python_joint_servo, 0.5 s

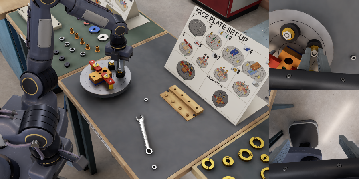R joints -5 8 16 86 -21 94 21, 399 -199 310, 0 0 -100, 0 -100 0, 110. L joints -1 5 -48 111 -13 52 47, 277 477 99, 0 0 -100, 100 -5 0, 15. Torso joints 508. Base. Camera 728 -518 1046, -25 66 -70, 94 35 -1
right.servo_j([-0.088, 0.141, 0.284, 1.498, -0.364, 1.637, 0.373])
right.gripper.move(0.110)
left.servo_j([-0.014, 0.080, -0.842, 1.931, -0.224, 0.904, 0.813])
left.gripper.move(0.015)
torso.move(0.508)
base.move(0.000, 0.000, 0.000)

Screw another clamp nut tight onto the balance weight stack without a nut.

right.servo_j([-0.088, 0.140, 0.284, 1.498, -0.364, 1.637, 0.373])
left.servo_j([0.089, 0.080, -0.735, 1.926, -0.234, 0.915, -0.359])
left.gripper.move(0.000)
